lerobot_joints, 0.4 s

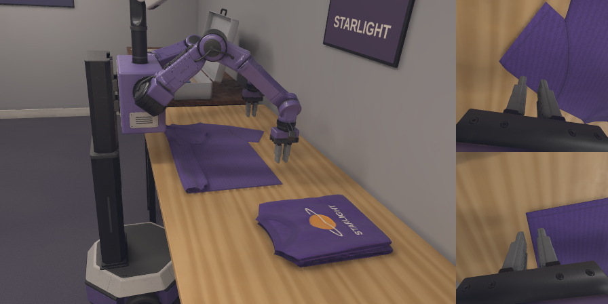R joints 142 14 -12 90 12 -58 -90, 530 -398 903, 0 0 -100, -100 0 0, 22. L joints 112 18 55 72 94 87 -72, 592 113 902, 0 1 -100, -100 0 0, 22. Torso joints 688. Base. Camera -50 -1514 1494, 28 86 -42, 96 -28 6
{"right_j1.pos": 141.6, "right_j2.pos": 14.0, "right_j3.pos": -12.1, "right_j4.pos": 89.8, "right_j5.pos": 11.7, "right_j6.pos": -58.4, "right_j7.pos": -89.9, "right_grip.pos": 23, "left_j1.pos": 112.5, "left_j2.pos": 18.1, "left_j3.pos": 55.3, "left_j4.pos": 72.3, "left_j5.pos": 94.4, "left_j6.pos": 86.6, "left_j7.pos": -72.3, "left_grip.pos": 23, "t1.pos": 688.1, "forward.pos": 0.0, "left.pos": 0.0, "turn_left.pos": 0.0}

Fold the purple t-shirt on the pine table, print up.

{"right_j1.pos": 138.5, "right_j2.pos": 14.5, "right_j3.pos": -11.9, "right_j4.pos": 89.2, "right_j5.pos": 11.0, "right_j6.pos": -56.2, "right_j7.pos": -90.2, "right_grip.pos": 39, "left_j1.pos": 105.9, "left_j2.pos": 11.7, "left_j3.pos": 55.2, "left_j4.pos": 57.6, "left_j5.pos": 95.6, "left_j6.pos": 88.6, "left_j7.pos": -80.3, "left_grip.pos": 41, "t1.pos": 688.1, "forward.pos": 0.0, "left.pos": 0.0, "turn_left.pos": 0.0}
